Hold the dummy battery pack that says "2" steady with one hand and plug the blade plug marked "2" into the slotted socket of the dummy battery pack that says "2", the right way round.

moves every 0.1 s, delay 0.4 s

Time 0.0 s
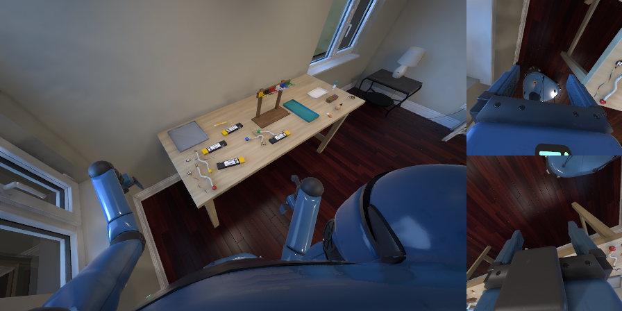C552 R571689318499600503404500470094e544655246 L372689335500600502571499570094e418643270

hold
B501499500
B503496500
B507492500
B510488501
B513484501
B516480500
B519476500
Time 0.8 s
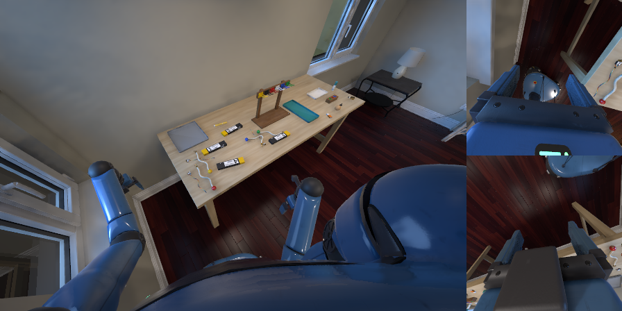C552 R571689319499600503405500470094e544655246 L372689335501600502571498570094e418643270

B522473501
B525470502
B527467501
B529464501
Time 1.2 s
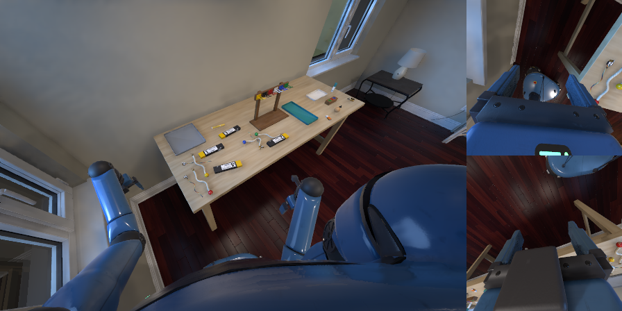C552 R571689318499600503405500470094e543655244 L372689335501600502571498570094e417643269

B531462501
B533460502
B535458502
B536456501
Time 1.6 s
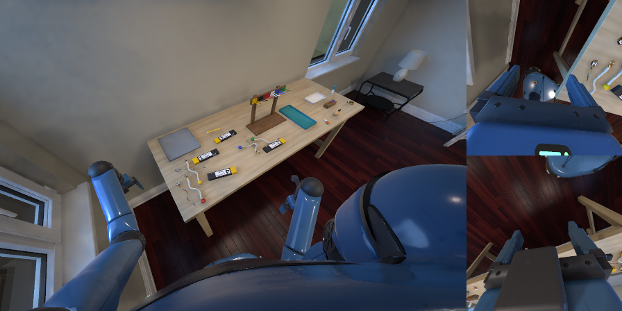C552 R571689318499600503405500470094e543655244 L372689335501600502571498570094e416643268

B537455501
B537454502
B538453502
B538453501
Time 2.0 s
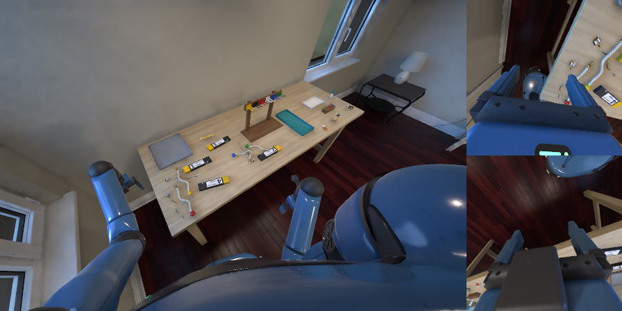C552 R571689318499600503405500470094e542655243 L372689335500600502571499570094e416643268

B538454501
B538454502
B538454502
B536455501
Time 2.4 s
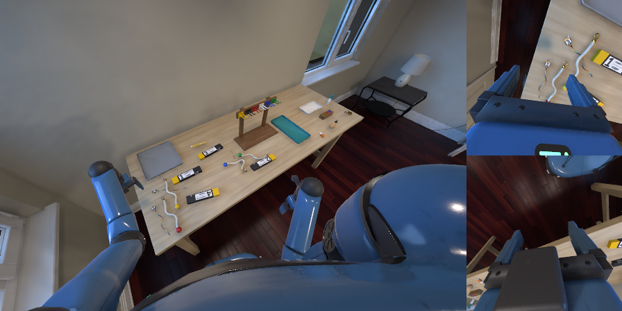C552 R571689318499600503405500470094e542655243 L372689335500600502571499570094e416643267

B535457501
B533459502
B532461502
B530464501
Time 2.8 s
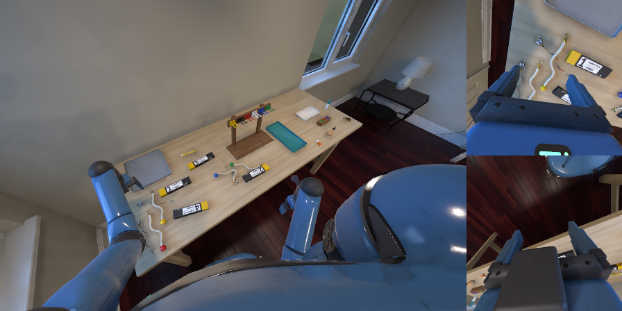C552 R571689318499600503405500470094e542655243 L372689335500600502571499570094e416643267

B528466501
B525469501
B522472501
B520476501
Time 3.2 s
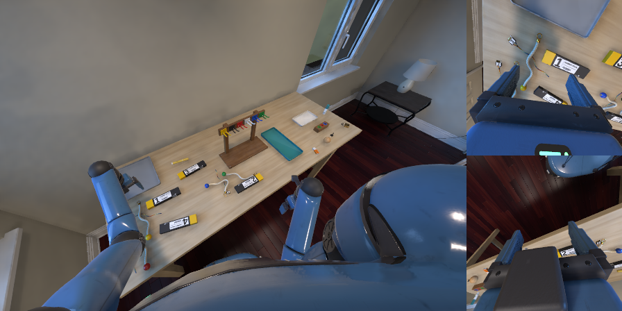C552 R570689318499600503405500470094e542655243 L371689335500600501571499570094e416643267

B517479501
B514483500
B511487500
B508491500
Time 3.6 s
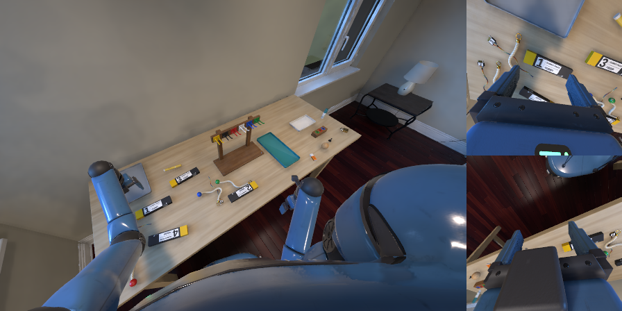C552 R570689318499600503405500470094e543655243 L372689335500600501571499570094e416643268

B504494500
hold
hold
hold
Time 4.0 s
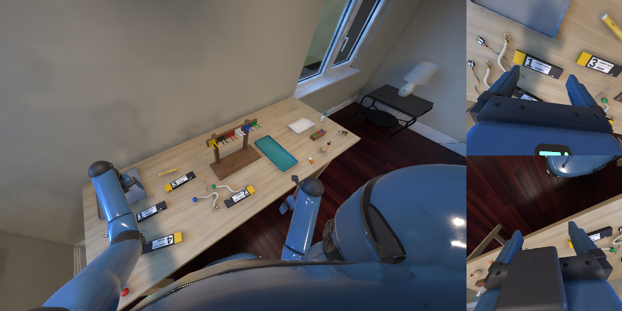C552 R570689318499600503405500470094e543655244 L371689335500600501571499570094e417643269

hold
hold
hold
hold
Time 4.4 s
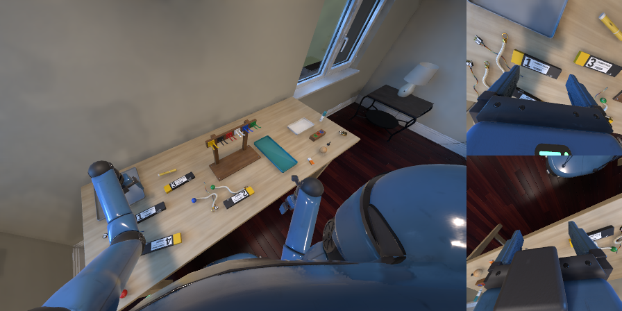C552 R571689318499600503405500470094e544655246 L372689335500600502571499570094e417643270

hold
hold
R494501503500494500500 L496501492500496500500
R489503507500486500500 L493503486500491500500
